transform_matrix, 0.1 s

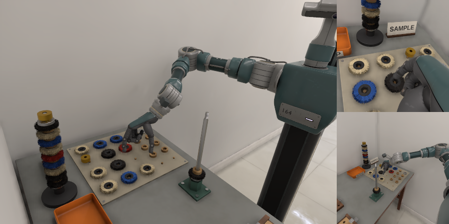R 579 -300 84, 26 33 -91, 77 -64 -1, 53, tips 15 0 124, 15 93 125, 6 44 74, -10 40 66, -22 39 59. Base. Camera 922 235 535, -60 -68 -43, -77 64 8
matrix: 0.585 0.768 0.259 0.579 0.694 -0.640 0.331 -0.300 0.420 -0.014 -0.908 0.084; gripper: 0.053; thumb: 0.015 0.000 0.124; index: 0.015 0.093 0.125; middle: 0.006 0.044 0.074; ring: -0.010 0.040 0.066; little: -0.022 0.039 0.059
base: 0.000 0.000 0.000

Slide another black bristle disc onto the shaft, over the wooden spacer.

matrix: 0.585 0.767 0.264 0.613 0.693 -0.642 0.328 -0.331 0.421 -0.008 -0.907 0.076; middle: 0.006 0.044 0.073; little: -0.021 0.039 0.059
